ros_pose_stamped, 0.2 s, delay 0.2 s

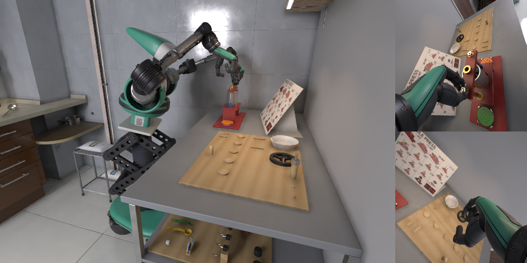R 471 -235 328, 6 0 -100, 100 1 6, 17, tips 17 24 106, 17 70 108, 6 43 74, -10 40 66, -21 39 59. L 551 240 236, 1 0 -100, -33 94 0, 7, tips 15 -35 124, 23 -58 126, 6 -56 124, -10 -41 57, -22 -41 52. Base. Camera 393 -1259 447, -5 94 -35, 100 6 0
right_pose: {position: {x: 0.4706, y: -0.2345, z: 0.3278}, orientation: {x: 0.703, y: 0.711, z: 0.019, w: 0.020}}
right_gripper: {position: 0.0170}
right_thumb: {thumb_x: 0.0167, thumb_y: 0.0244, thumb_z: 0.1062}
right_index: {index_x: 0.0170, index_y: 0.0696, index_z: 0.1079}
right_middle: {middle_x: 0.0059, middle_y: 0.0433, middle_z: 0.0741}
right_ring: {ring_x: -0.0095, ring_y: 0.0399, ring_z: 0.0657}
right_little: {little_x: -0.0210, little_y: 0.0388, little_z: 0.0594}
left_pose: {position: {x: 0.5513, y: 0.2400, z: 0.2359}, orientation: {x: -0.169, y: 0.986, z: 0.002, w: 0.004}}
left_gripper: {position: 0.0072}
left_thumb: {thumb_x: 0.0154, thumb_y: -0.0348, thumb_z: 0.1241}
left_index: {index_x: 0.0231, index_y: -0.0577, index_z: 0.1256}
left_middle: {middle_x: 0.0055, middle_y: -0.0563, middle_z: 0.1244}
left_ring: {ring_x: -0.0101, ring_y: -0.0410, ring_z: 0.0569}
left_little: {little_x: -0.0215, little_y: -0.0407, little_z: 0.0516}
base: {forward: 0.0000, left: 0.0000, turn_left: 0.000}

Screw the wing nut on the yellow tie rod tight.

right_pose: {position: {x: 0.4710, y: -0.2348, z: 0.3273}, orientation: {x: 0.703, y: 0.711, z: 0.019, w: 0.020}}
right_gripper: {position: 0.0172}
right_thumb: {thumb_x: 0.0166, thumb_y: 0.0244, thumb_z: 0.1061}
right_index: {index_x: 0.0170, index_y: 0.0688, index_z: 0.1078}
right_middle: {middle_x: 0.0057, middle_y: 0.0433, middle_z: 0.0740}
right_little: {little_x: -0.0208, little_y: 0.0388, little_z: 0.0594}
left_pose: {position: {x: 0.5518, y: 0.2387, z: 0.2423}, orientation: {x: -0.025, y: 1.000, z: 0.000, w: 0.001}}
left_gripper: {position: 0.0083}
left_thumb: {thumb_x: 0.0150, thumb_y: -0.0339, thumb_z: 0.1241}
left_index: {index_x: 0.0232, index_y: -0.0591, index_z: 0.1257}
left_middle: {middle_x: 0.0055, middle_y: -0.0575, middle_z: 0.1243}
left_ring: {ring_x: -0.0092, ring_y: -0.0411, ring_z: 0.0569}
left_little: {little_x: -0.0209, little_y: -0.0401, little_z: 0.0521}
